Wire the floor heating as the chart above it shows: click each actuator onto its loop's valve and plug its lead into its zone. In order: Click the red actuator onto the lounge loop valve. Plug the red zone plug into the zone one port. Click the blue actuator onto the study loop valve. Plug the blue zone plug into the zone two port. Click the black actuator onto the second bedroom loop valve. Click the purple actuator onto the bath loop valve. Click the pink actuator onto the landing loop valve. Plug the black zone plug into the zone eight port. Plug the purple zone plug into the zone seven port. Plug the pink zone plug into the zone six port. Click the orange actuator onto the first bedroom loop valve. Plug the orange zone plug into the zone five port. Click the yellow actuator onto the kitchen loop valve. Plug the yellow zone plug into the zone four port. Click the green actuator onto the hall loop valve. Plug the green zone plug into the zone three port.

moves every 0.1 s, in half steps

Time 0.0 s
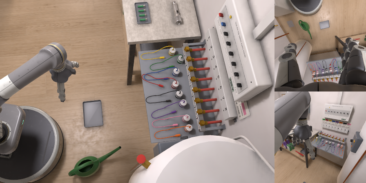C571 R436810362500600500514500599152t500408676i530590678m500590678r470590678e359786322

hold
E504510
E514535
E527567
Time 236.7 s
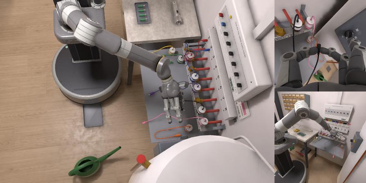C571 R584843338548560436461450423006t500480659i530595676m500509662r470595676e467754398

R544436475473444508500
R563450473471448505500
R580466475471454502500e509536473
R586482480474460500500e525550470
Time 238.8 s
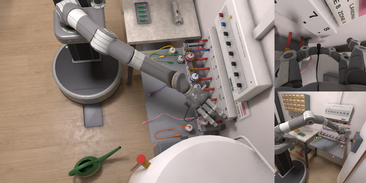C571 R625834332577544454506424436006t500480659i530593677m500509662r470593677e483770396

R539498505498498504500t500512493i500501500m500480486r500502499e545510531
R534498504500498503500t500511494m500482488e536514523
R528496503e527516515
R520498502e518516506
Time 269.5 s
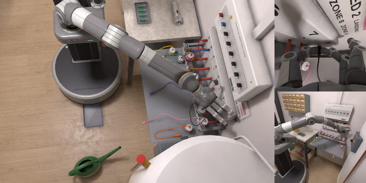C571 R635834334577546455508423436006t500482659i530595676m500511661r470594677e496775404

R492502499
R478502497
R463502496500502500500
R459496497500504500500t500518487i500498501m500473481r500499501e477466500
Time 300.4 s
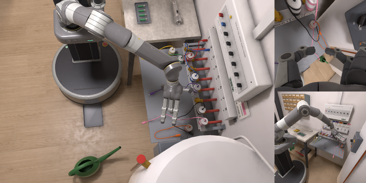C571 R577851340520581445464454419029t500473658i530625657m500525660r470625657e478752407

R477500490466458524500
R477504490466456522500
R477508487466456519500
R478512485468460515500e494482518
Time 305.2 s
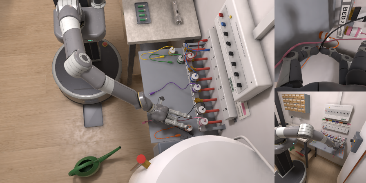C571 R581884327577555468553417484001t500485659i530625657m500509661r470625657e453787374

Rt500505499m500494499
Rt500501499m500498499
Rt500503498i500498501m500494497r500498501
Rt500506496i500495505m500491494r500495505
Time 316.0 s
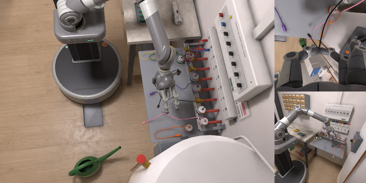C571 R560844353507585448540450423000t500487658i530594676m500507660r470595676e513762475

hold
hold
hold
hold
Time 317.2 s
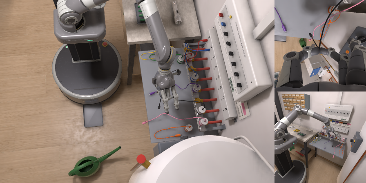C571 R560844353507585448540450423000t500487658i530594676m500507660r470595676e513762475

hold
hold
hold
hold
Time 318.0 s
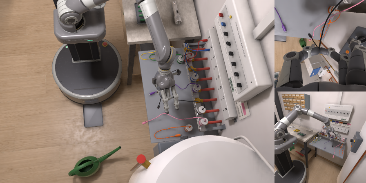C571 R560844353507585448540450423000t500487658i530594676m500507660r470595676e513762475

hold
hold
hold
hold
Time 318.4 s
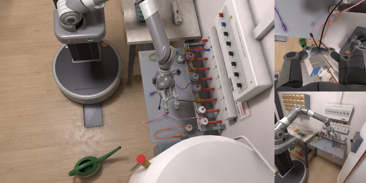C571 R560844353507585448540450423000t500487658i530594676m500507660r470595676e513762475

hold
hold
hold
hold
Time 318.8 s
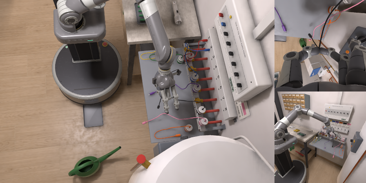C571 R560844353507585448540450423000t500487658i530594676m500507660r470595676e513762475

hold
hold
hold
R500502500
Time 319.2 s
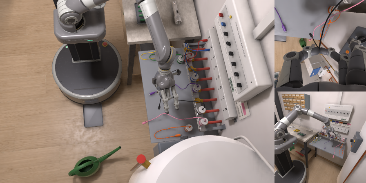C571 R560844353507585448540450423000t500487658i530594676m500507660r470595676e513762475

R508512501500504497500
R516524500501510492500e515526503
R520534502499514488500
R521538504499516488500
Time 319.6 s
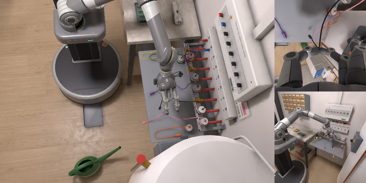C571 R564850354508585447530448420000t500487658i530594676m500507660r470595676e515767476

R521536507497520490500
R518534506497522492500
R514530512496524495500
R508526517496528498500
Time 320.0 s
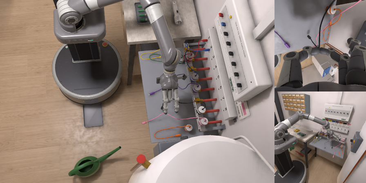C571 R567857356502583444512444418000t500487658i530594676m500507660r470595676e520778479

R504522518494528502500
R502518519495528504500
R499516518497530505500
R499516518497530505500
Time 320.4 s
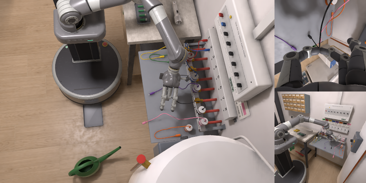C571 R567861360487581443495442419000t500487658i530594676m500507660r470595676e524792483

R500518520497530505500
R499516518498530507500
R498516517498530507500
R500516516499532506500
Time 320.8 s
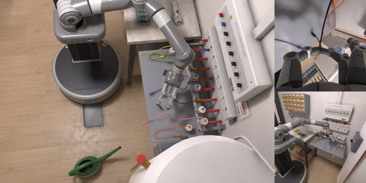C571 R567865364470579446479439424000t500487658i530594676m500506660r470595676e526802480

R501516517499530506500
R498516517499530506500
R498518517501528504500
R501518514501524502500
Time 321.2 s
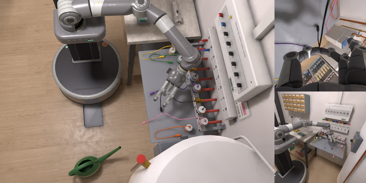C571 R566869368456577454464438430000t500487658i530594676m500506660r470595676e528808472

R503518510502518499500e502520473
R505518506502510493500
R505518503502502486500
R507516502502496483500
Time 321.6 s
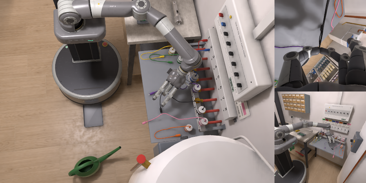C571 R568872369458580457456441432000t500487658i530594676m500506660r470595676e528810470

R508516501502492480500
R509518498501490479500
R509518498501490479500
R509516498501492479500
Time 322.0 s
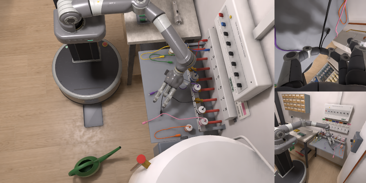C571 R570877369475586456452450428000t500487658i530594676m500506660r470595676e527808477

R508516497500494480500
R509518498498494478500
R509518498498492478500
R507518499500492480500e494494525
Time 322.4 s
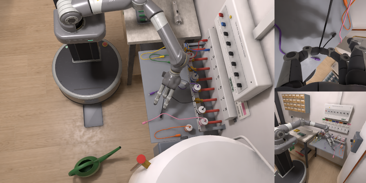C571 R573881369491589455449457426000t500487658i530594676m500506660r470595676e526806482

R507516499501494482500e495494519
R504512499500496484500e497494512
R502506499500498490500
hold
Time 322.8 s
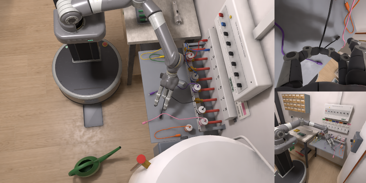C571 R574883368501589455447462424000t500487658i530594676m500506660r470595676e526805485

hold
hold
hold
hold
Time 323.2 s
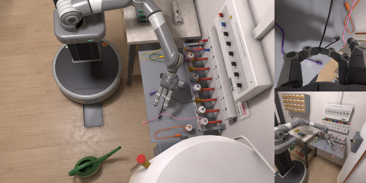C571 R574884368501589455447462424000t500487658i530594676m500506660r470595676e526805485

hold
hold
R500500500
hold
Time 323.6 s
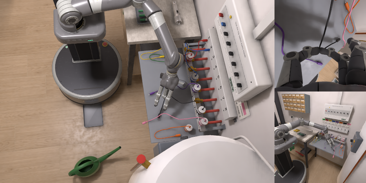C571 R574884368501589455447462424000t500487658i530594676m500506660r470595676e526805485

hold
hold
hold
hold
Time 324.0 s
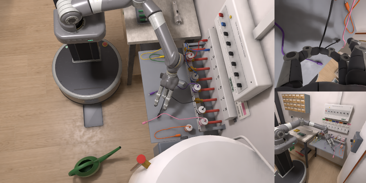C571 R574884368501589455447462424000t500487658i530594676m500507660r470595676e526805485

hold
hold
hold
hold
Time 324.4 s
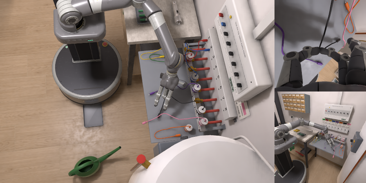C571 R574884368501589455447462424000t500487658i530594676m500507660r470595676e526805485

hold
hold
hold
hold
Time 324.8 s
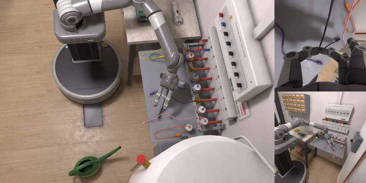C571 R574884368501589455447462424000t500487658i530594676m500507661r470595676e526805485

hold
hold
hold
Re499484496
Re497460490
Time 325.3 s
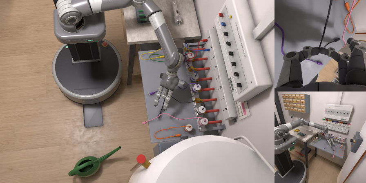C571 R574884368501589454447462424000t500487658i530594676m500507661r470595676e526803484

Re495446484
Re494448482
Re492450481
Re493454478
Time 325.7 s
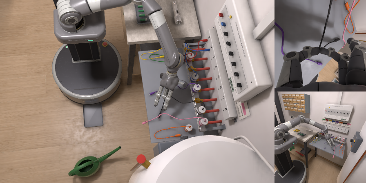C571 R574884368501589454447462424000t500487658i530594676m500507661r470595676e524792480

Re493458478
Re491460476
Re490460475
Re490462475
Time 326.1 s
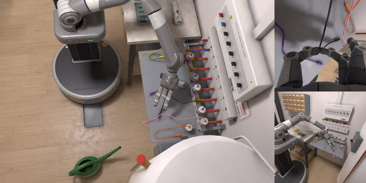C571 R574884368501589454447462424000t500487658i530594676m500507661r470595676e522783475

Re490466475
Re489468473
Re489470473
R498498501499502496500e490472480
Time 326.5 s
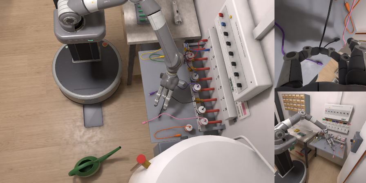C571 R574884368501589454447462425000t500487658i530594676m500507661r470595676e520776469

R498496504500504490500e489472489
R495494504498506484500
R494494505498508478500
R495496509497510474500
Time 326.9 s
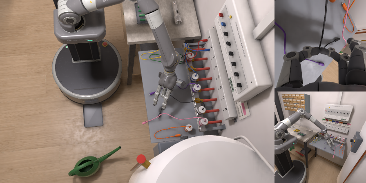C571 R574883369508588453441466427000t500487658i530594676m500507661r470595676e517769469

R496494508495510471500
R496494508493512472500
R495494507493512475500
R497496505494510479500
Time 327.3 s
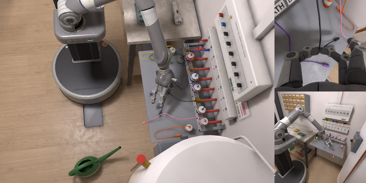C571 R573881371523582448427479435000t500487658i530594676m500507661r470595676e513763471

R495496504495506484500
R498498504498504491500
hold
R500500500500500500500
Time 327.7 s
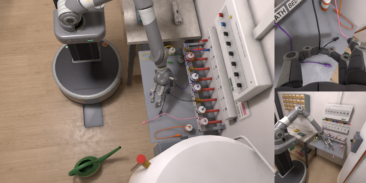C571 R573881371527579445424483438000t500487658i530594676m500507661r470595676e512761471

hold
hold
hold
hold
Rt500503497i500505498m500494495r500504498
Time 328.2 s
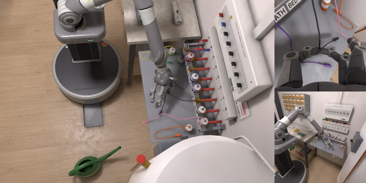C571 R573881371527579445424483438000t500487658i530594676m500507661r470595676e512761471

Rt500495499i500516491m500506498r500516491
Rt500487500i500527483m500517499r500523486
Rt500485501m500518500r500520487
Rt500488501i500515489m500515501r500514490
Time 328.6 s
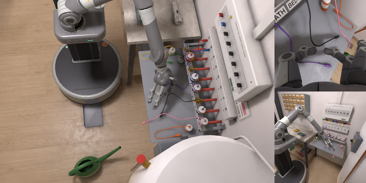C571 R573881371527579445424483438024t500475658i530620661m500523660r470617663e512761471

Rm500507501r500509493
Rt500497500i500503497m500502500r500506495
Rt500499500
hold
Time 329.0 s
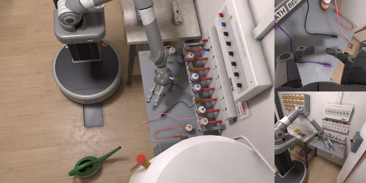C571 R573881371527579445424483438033t500471657i530624657m500527660r470625657e512761471

hold
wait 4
R500492503
R498484504
R497478505
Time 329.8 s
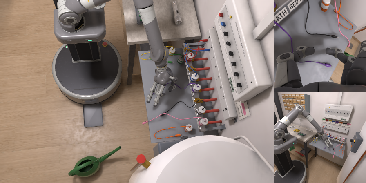C571 R572879372527579445424483438033t500471658i530625657m500527660r470625657e511760471

R495476507
R497482505
hold
hold
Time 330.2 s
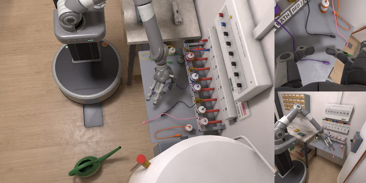C571 R572876373527579445424483438033t500471658i530625657m500527660r470625657e510758473

hold
hold
R498502497499508498500t500499500m500501500
R495506491499516498500
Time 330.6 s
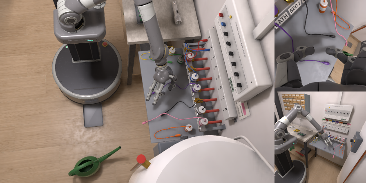C571 R571876372526579444422483440033t500471658i530625657m500527660r470625657e511759475

R492510486499524498500
R487510480498530497500
R488510479498534497500
R488510479498536497500
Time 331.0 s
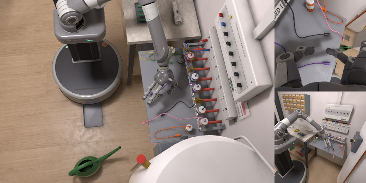C571 R569878368513578439409485461034t500470658i530625657m500527660r470625657e517773484

R488512479496536498500
R487512477496536498500
R491516472495536497500
R496520465495536497500
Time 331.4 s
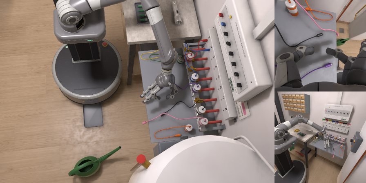C571 R566881362497576435402486489034t500470658i530625657m500527660r470625657e523793489

R503526459496536498500
R511530453496536498500
R513532449496534498500
R512532450496532498500
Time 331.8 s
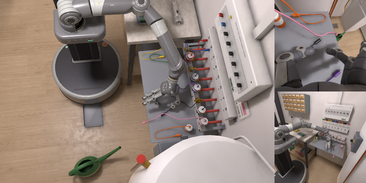C571 R568888352479574436402488517034t500470658i530625657m500527660r470625657e527812477

R510532454496528498500
R506530459497522500500
R498528468499512498500
R494526477499504498500
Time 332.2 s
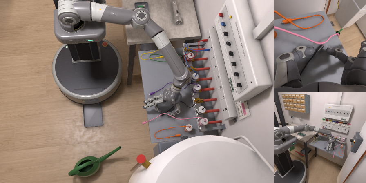C571 R568895343470573438406488532034t500470658i530625657m500527660r470625657e528822462

R494524487
R497524492
R499514498
R498512501t500499502
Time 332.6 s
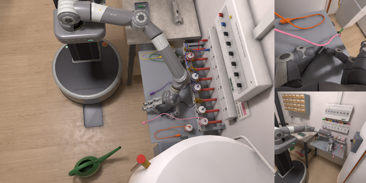C571 R568897342471572437406489531033t500471656i530625657m500527660r470625657e527825460

hold
hold
Rt500502502m500496500
R496512501t500503502m500495500
R494512499m500495500
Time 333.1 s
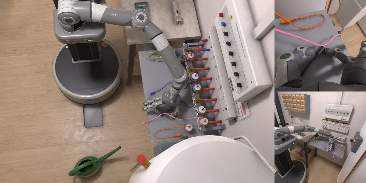C571 R568897342472572437405490531029t500473656i530625657m500525660r470625656e528825460

Rt500503501m500495500
Rm500495500
Rt500502501m500495500
Rt500502501m500495500
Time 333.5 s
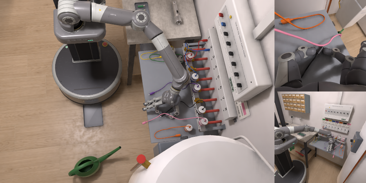C571 R568897342472573437405490531021t500475656i530625657m500519660r470625656e528825460

Rt500503501m500495500
Rm500495500
Rt500503502m500495500
R496510501t500503502m500495500
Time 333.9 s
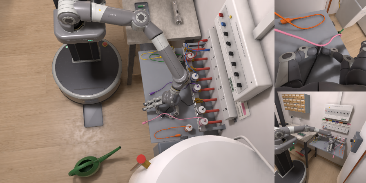C571 R568897342472572437406490531012t500478656i530625657m500513660r470625656e527825460

Rt500504502m500495500
Rt500503499i500499502m500494496r500498502
Rt500509495i500495505m500483488r500493506
R497502505t500512493i500493506m500477483r500493506
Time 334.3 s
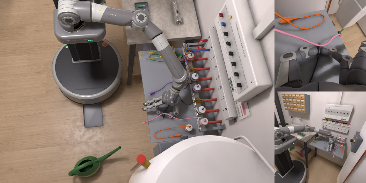C571 R568897342471572437406490531007t500480656i530624658m500511660r470624657e527825460

R500488513t500509496i500491507m500482488r500493506
R501478524500496500500i500492506m500483490r500492506
R497472535500492500500t500508497i500492506m500485492r500492506
R489472541501490502500t500506498i500492505m500490495r500492506
